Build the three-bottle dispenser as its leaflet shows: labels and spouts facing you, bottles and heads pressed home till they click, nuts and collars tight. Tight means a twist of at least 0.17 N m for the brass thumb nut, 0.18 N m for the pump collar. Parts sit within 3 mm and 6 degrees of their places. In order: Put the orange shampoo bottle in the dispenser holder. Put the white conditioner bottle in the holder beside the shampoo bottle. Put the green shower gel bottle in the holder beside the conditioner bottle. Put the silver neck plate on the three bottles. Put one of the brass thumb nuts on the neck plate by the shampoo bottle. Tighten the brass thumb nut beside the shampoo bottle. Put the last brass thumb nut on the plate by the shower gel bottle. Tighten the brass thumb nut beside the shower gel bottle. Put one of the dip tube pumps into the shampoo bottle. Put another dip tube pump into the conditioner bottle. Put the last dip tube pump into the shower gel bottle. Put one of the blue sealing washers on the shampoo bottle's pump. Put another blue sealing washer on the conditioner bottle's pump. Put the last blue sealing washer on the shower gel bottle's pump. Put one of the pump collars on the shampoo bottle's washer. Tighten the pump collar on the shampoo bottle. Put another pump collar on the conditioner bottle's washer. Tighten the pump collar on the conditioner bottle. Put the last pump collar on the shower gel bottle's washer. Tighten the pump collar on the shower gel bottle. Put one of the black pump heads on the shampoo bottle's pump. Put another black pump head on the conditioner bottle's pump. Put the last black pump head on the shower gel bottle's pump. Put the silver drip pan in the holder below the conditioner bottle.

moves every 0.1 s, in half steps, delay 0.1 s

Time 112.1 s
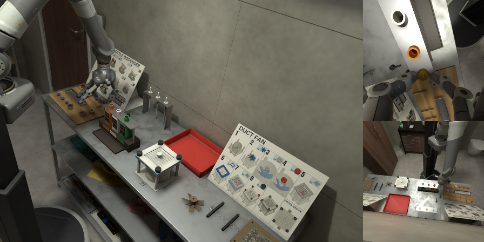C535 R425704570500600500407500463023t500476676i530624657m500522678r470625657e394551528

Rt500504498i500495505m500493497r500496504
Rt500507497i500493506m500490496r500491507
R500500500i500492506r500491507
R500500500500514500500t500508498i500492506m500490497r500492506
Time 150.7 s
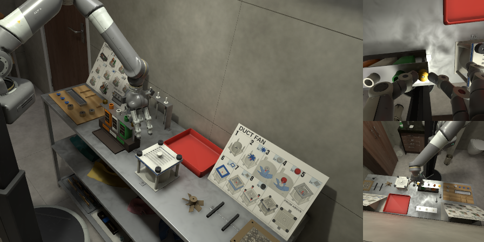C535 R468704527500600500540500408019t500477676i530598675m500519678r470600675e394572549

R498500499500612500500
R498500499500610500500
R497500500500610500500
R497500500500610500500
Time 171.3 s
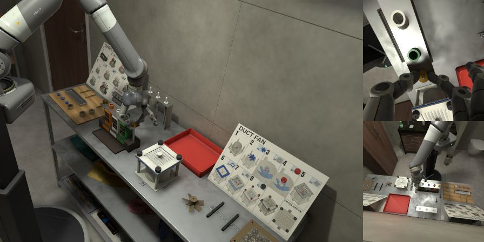C535 R468704528500600500596500529016t500479675i530597675m500519677r470600675e403561532

R502500497500548500500t500524489m500465482
R502500497500550500500
R502500497500550500500
R501500498498550499500m500466483
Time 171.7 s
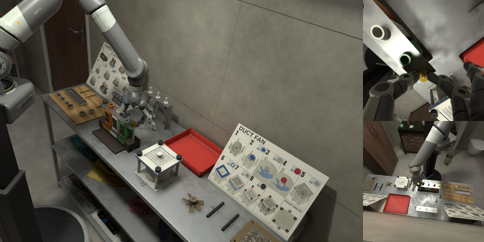C535 R468704527499600500600501492016t500479675i530594677m500519677r470600675e401563536

R501500498498550499500t500523490
R501502498500548500500
R500502497500550500500
R500502497500550500500
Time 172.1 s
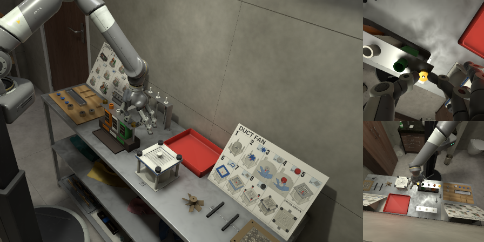C535 R468704527500600500588500452016t500479675i530594677m500519677r470600675e399565540

R501504498500550500500
R498506496498550499500
R494510495499550502500t500516493i500501499m500476488r500500499
R491512498499550502500m500477488
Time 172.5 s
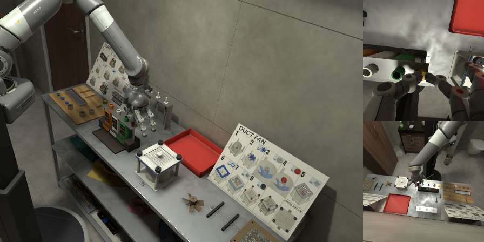C535 R469703527500600500568500427003t500486673i530594677m500512675r470599675e397568544

R491514498499550502500t500511495m500479490r500499500e489528530
R493514499499550502500t500510496m500481492r500496502
R493514499499550502500m500483492
R494514501500550500500t500509496i500499500m500483492
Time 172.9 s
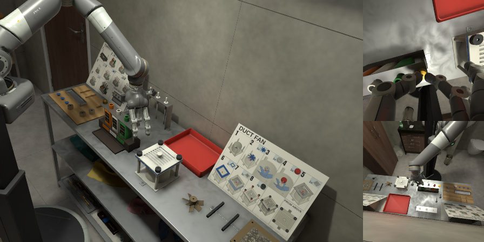C535 R468703527500600500536500407003t500486673i530595676m500512675r470596676e394572549

R496514502500546500500t500509497
R498514503499530502500t500508497m500484493
hold
hold
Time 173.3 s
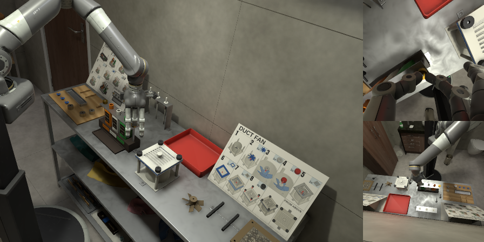C535 R468702527500600500515500401004t500486673i530594676m500513675r470595676e393574552

R498512503500494500500i500501500m500484493
R498510503500482500500t500502499i500508497m500490496r500507496
R498508503499462502500t500493502i500519490m500503501r500517491
R498504503499442502500t500486503i500523486m500512502r500528482
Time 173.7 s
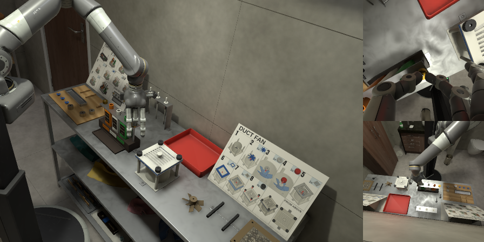C535 R468702527500600500529500404004t500486672i530602673m500513675r470602673e394572550

R496504502499418502500t500485504i500519487m500514503
R497504500500400500500t500484504i500514489
R500500500502392501500t500493501m500505501
R500498500502392501500t500498500m500501500r500504497
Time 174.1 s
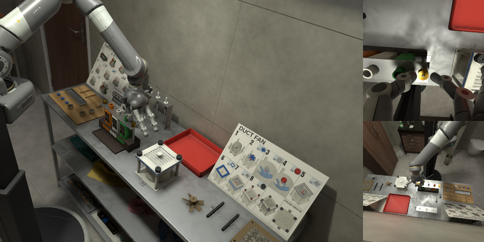C535 R468703527500600500590500456033t500470676i530623658m500526678r470622659e398565541

R500500500500394500500
R499500502500394500500t500501500r500502498
R499500502500394500500e516482461
R500500500500394500500
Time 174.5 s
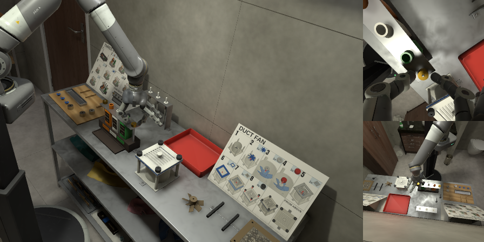C535 R468703527500600500596500527032t500471676i530624657m500526678r470625657e402560532

R499500502500394500500
R500500500500398500500
R500504500500414500500
R500510500499434502500
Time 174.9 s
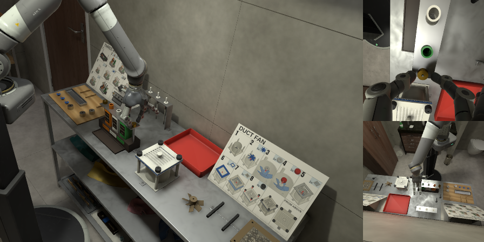C535 R468703527500600500551500586031t500471676i530624657m500526678r470625657e406557522

R500508500500464500500
R500504500500490500500
hold
R499500502
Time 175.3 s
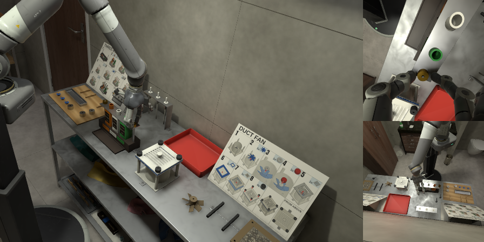C535 R468705527500600500536500593031t500471676i530624657m500526678r470625657e408557521

hold
hold
Rm500492500
Rt500504499m500496499r500499501
Rt500513496i500496504m500483494r500495504
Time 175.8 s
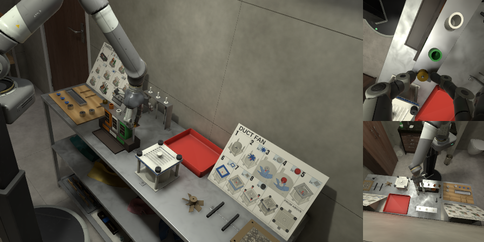C535 R468704528500600500537500593027t500472676i530624657m500522678r470625657e408557521

Rt500524491i500493506m500471486r500493506
Rt500528488i500493506m500463480r500493506
Ri500492506m500465481r500492506
R500498500500512500500i500492506m500464481r500492506
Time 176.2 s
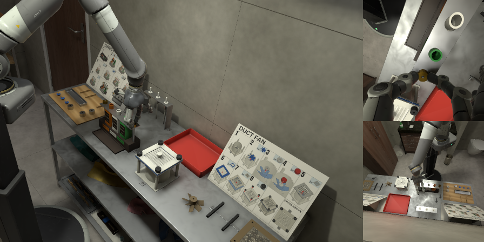C535 R468705527500600500537501593017t500478674i530617663m500518676r470617663e408557521

R500500500500532500500i500492506r500492506
R500500500500538500500i500492505r500492505
R502500501501528498500i500492505r500492505
R500500500500492500500i500492505r500492505
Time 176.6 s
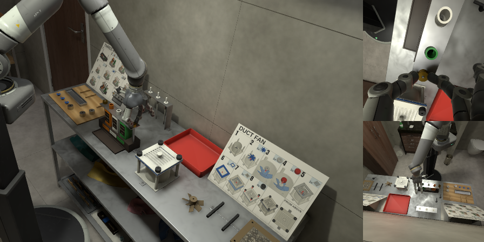C535 R468704527500600500556500583018t500478675i530607670m500518676r470607670e407558523

Ri500492505r500492504
hold
hold
Ri500499500r500495502
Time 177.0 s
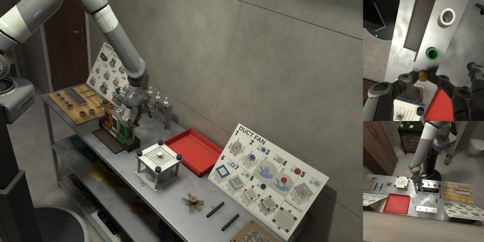C535 R468704527500600499549501587017t500478674i530599675m500518676r470597675e407558522

Rt500517494m500475489r500497501
Rt500504499m500494498r500501500
Rt500499500i500501500m500501500r500503499
Rt500498500m500502500
Rt500498500m500502500
hold
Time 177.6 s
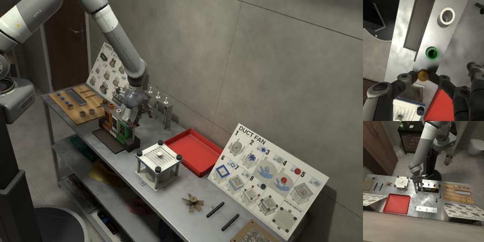C535 R468704527500600499549501587024t500474675i530600675m500522677r470599674e407558522

hold
Rt500500499
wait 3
R500496500
R500492500501500498500
R500492500
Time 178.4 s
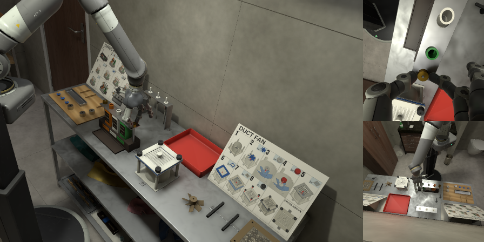C535 R468704527500600500549500587024t500475674i530600675m500522677r470599674e407557522

Rt500500501i500507496m500501500r500507496
Rt500498501i500513492m500503501r500516490
Ri500513491r500516490
R500500500500498500500t500498501i500511492m500503501r500516489
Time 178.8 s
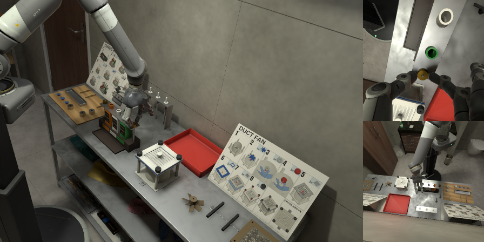C535 R468703527500600500549500587027t500474675i530610668m500524677r470612667e406557522

R499500502500492500500i500511492r500512491
R499500502500486500500i500511491r500508493
R500504500500482500500i500508493m500501500
R500510500500482503500r500502498
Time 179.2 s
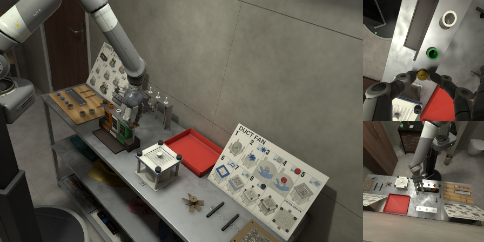C535 R468704528500600500541500591029t500472676i530622659m500525678r470623658e407557521

hold
R500502500500496500500i500501499
hold
Rt500499500
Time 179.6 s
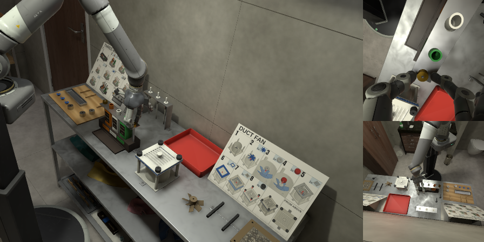C535 R468705528500600500536500593030t500472676i530624657m500526678r470624657e408557520

Rt500504500m500497500
Rm500491500
Rt500501500m500499500
Rt500507498i500497503m500490497r500497502
Rt500517494i500495505m500477490r500494505
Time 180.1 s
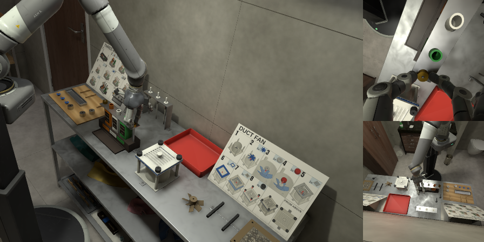C535 R468705527499600500536500593023t500475676i530624657m500521678r470624657e408557520

Rt500527489i500493506m500463481r500492506
R500500500500502500500t500527488i500492506m500463480r500492506
R500500500500508500500t500527488i500492506m500463480r500492506
R500500500501514498500i500492506r500492505
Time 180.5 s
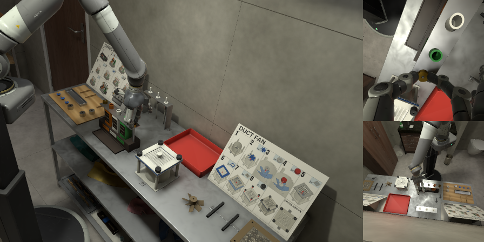C535 R468705527499600500537500593017t500478675i530616664m500518676r470615664e408557521

R500500500501516498500i500492505r500492505
R500500500500516500500i500492505r500492505
R500500500500494500500i500492505r500493504
Ri500492505r500493504
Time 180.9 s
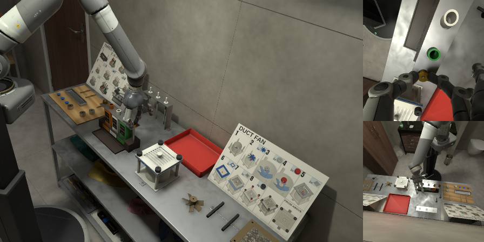C535 R468705527500600500545500589017t500478675i530607670m500518677r470606670e408557521

R500500500500498500500i500492504r500493504
hold
Rr500494503
Rt500514495i500501500m500480492r500499501
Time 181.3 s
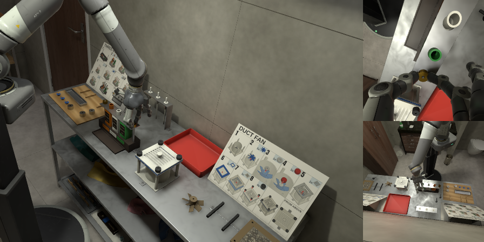C535 R468705527500600500540500592017t500478675i530598675m500518677r470597675e408557521

Rt500501500i500503499m500499500r500503498
Rt500498500m500501500r500504498
Rt500497500m500502500
Rt500497500m500502500
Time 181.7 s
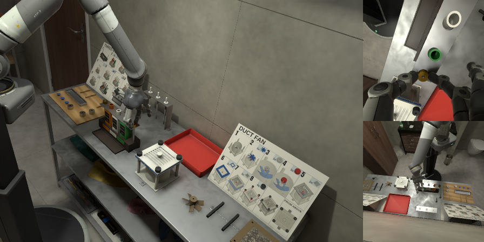C535 R468705527500600500541500591023t500475675i530600674m500521677r470601673e408557521

hold
Rt500498500
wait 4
Rt500499499
hold
Ri500501499m500501500r500502499
Rt500500501i500511493m500503500r500511494
R500496500
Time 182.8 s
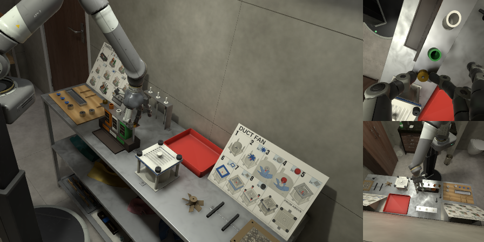C535 R468705527500600500541500591026t500473674i530603673m500522677r470604672e408557521

R500492500m500502500
R500490500i500509494m500501500r500508494
Rt500499500i500511492m500501500r500510493
Ri500511492r500510492
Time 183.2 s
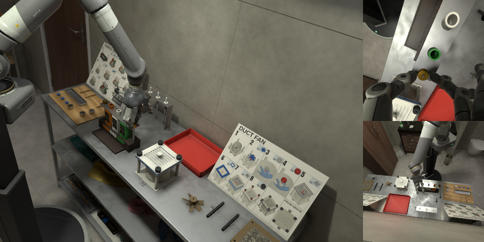C535 R468703527500600500541500591028t500473675i530616664m500525677r470616664e407556520

Ri500508494m500501501r500508494
Ri500504496
Ri500502498r500505496
R500500500500496500500i500503497
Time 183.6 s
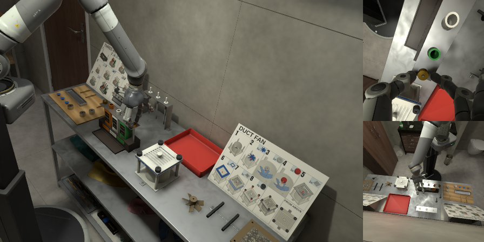C535 R468703527500600500541500591030t500472675i530621661m500526678r470623658e407556521

R502502501500494500500
R502508501501494498500
R500510500501494498500
R498506499i500504496
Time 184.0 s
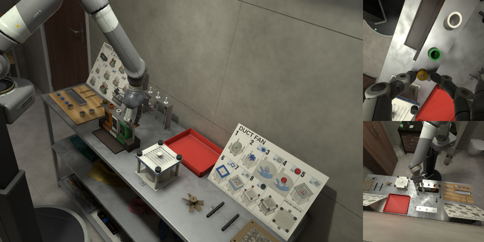C535 R468705528500600500537499593030t500472675i530622660m500526678r470625657e408557520

hold
Rt500499501m500501500
hold
Rt500507501i500503497m500495500
Rt500509500
Rt500505500
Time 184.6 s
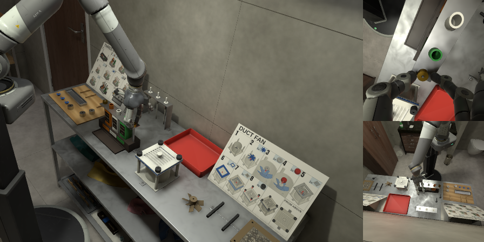C535 R468704527500600500536500593022t500477676i530621660m500522678r470625657e408557520

R500504503m500495500
Rm500499500
Rt500512496i500502498m500484494r500497502
Rt500522491i500498502m500471486r500494505
Rt500528487i500494505m500463480r500493506
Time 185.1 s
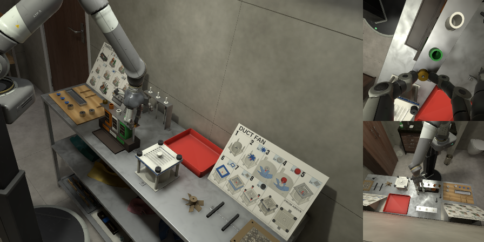C535 R468704527500600500536500593019t500477676i530620661m500519678r470623658e408557520

R500502503500512500500t500526488i500492506r500492506
R500502503500532500500i500492506m500465482r500492506
R500502503500546500500i500494505m500464481r500492506
R500500500500492500500i500494504r500492505
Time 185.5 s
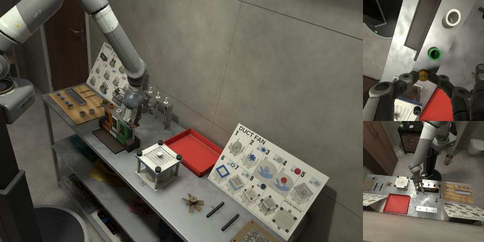C535 R468705527500600499550500587017t500478675i530612667m500519677r470614665e407558523

Ri500496502r500492505
Ri500498501r500492505
Rr500492505
Rr500492505
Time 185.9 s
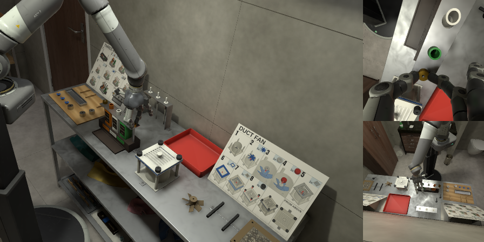C535 R468705527500600499542500591017t500479675i530603673m500519677r470605672e408557521

Rt500520492i500504498m500472487r500496502
Rt500507498i500501499m500490497r500502499
Rt500499500i500500499m500501500r500505497
Rt500498500i500499501m500502500
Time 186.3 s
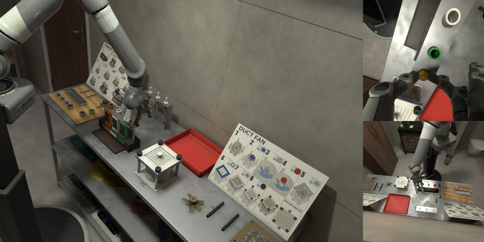C535 R468705527500600500543500590018t500478675i530604673m500520678r470601674e408557521

Rt500497500i500496503m500503500
Rt500496500i500498502m500503500
Ri500502499m500503500r500503498
Rt500497500
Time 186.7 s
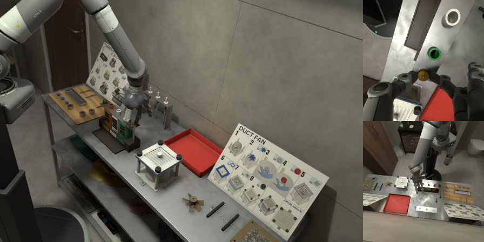C535 R468705527500600500543500590025t500475675i530602674m500523678r470604672e407557521

Rt500497500
hold
R500500500
hold
Rt500500499
Rt500501500
hold
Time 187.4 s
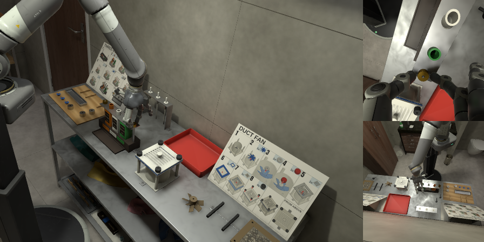C535 R468705527500600500543500590029t500472675i530605672m500524678r470607670e408557521

Rt500501500
R499496502t500501500m500501500
R499492502
R499492502i500508494r500508495
R500496500t500499500i500512491r500512491
Ri500510493m500501500r500514490
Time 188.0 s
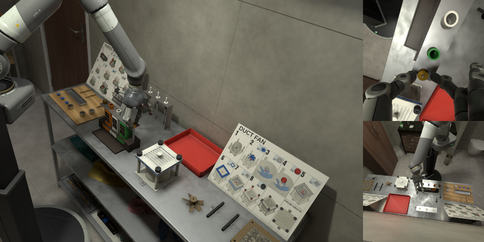C535 R468703528500600500543500590029t500473675i530607671m500525678r470610668e407556521

Ri500516488r500510492
R500502500r500507495
R500504500502500501500
R500508500i500505496r500502498
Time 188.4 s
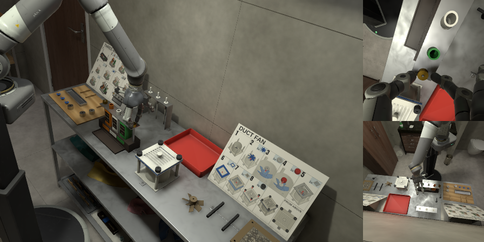C535 R468704527500600500543500590031t500472675i530621661m500526678r470623658e407557521

Ri500503497r500501499
R500502500
hold
R500500500
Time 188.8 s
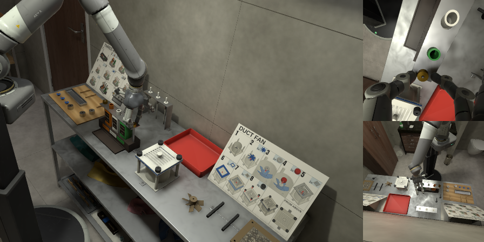C535 R468705527500600500543500590031t500472675i530624658m500526678r470624657e408557521

hold
Rt500503500m500497500
Rt500510500m500490500
Rt500509498i500497502m500485496r500497503
Rt500519493i500493506m500471487r500493506
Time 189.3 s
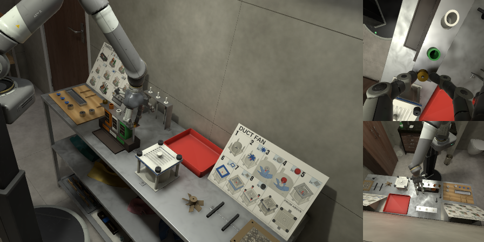C535 R468705527500600500543500590020t500476676i530624658m500520678r470624657e408557521

R502500501500504500500t500525488i500492506m500463479
R502500501500518500500i500492506r500492506
R502498501501530498500t500526488i500492506m500462480r500492506
R502498501501524498500i500492505r500492506
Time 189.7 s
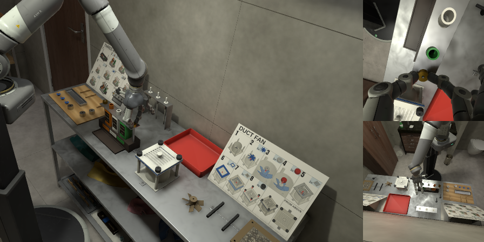C535 R468705527500600500553500585018t500478675i530614665m500519677r470615665e407558522

Ri500492505r500492505
Ri500492505r500492505
Ri500492505r500492505
R500500503500504500500i500492504r500492505
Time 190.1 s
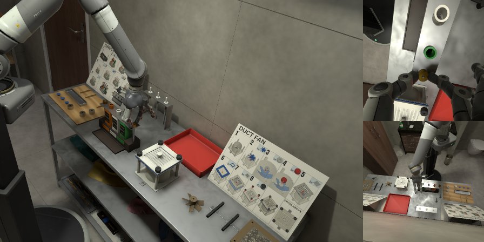C535 R468705527500600500556500583018t500478675i530605671m500519677r470605671e407558522

R500500503500516500500i500492504r500493504
R502498501500528500500i500493504r500496502
R500500503500534500500
R496500505500532500500t500526488i500497502m500463480r500498500
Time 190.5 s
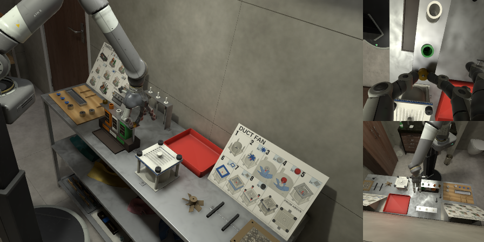C535 R468705527500600500569500572017t500478675i530596676m500518676r470599675e407558524

R496500505500520500500
Rr500497501
hold
hold
R498500506500516500500
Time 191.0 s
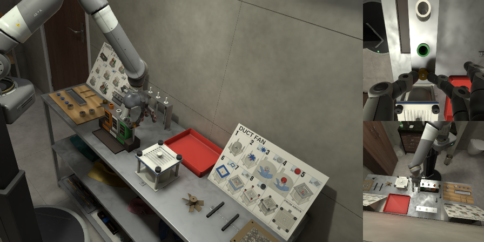C535 R468705527500600500575500567016t500478675i530595676m500517676r470596676e406559525

R496500505500532500500
R496500505502538501500
R497500507502538501500
R498500506500538500500
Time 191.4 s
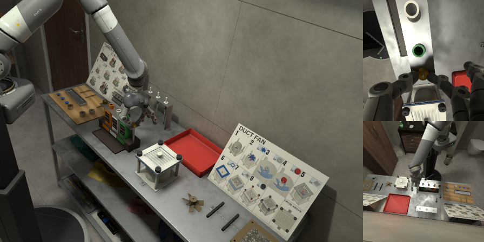C535 R468705527500600500587500549016t500478674i530595676m500517677r470596676e405560528

R499500504500538500500
R500502503500538500500
R500502503501536498500
R500502503501524498500
